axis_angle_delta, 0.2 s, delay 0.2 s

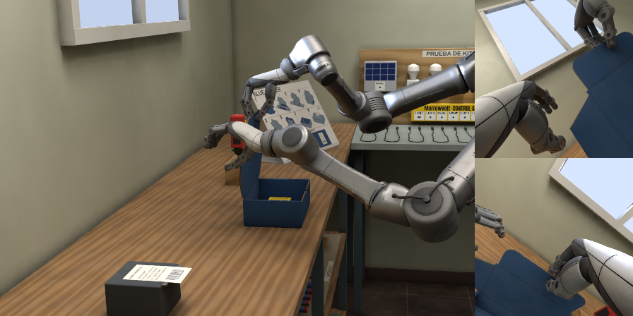R 765 -7 277, 26 0 -97, 97 0 26, 2, tips 17 39 134, 25 57 136, 7 57 135, -11 57 132. L 816 183 208, 71 -28 -64, -60 24 -76, 54, tips 13 -16 134, 25 -86 136, 7 -86 135, -11 -87 131. Base. Camera 440 1839 566, 19 -96 -21, -98 -19 -3

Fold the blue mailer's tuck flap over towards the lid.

right position: -1.8 0.0 -0.7; rotation: 0.01 -1.00 0.00 17.4; gripper: 0.0; thumb: 0.3 3.1 -1.5; index: -0.3 -1.7 -0.9; middle: -0.1 -0.8 -0.5; ring: 0.0 -0.7 -0.3
left position: 0.0 0.0 0.0; gripper: 5.4; thumb: 0.0 0.0 0.0; middle: 0.0 -0.1 0.0; ring: 0.0 -0.1 0.0
base: 0.0 0.0 0.0
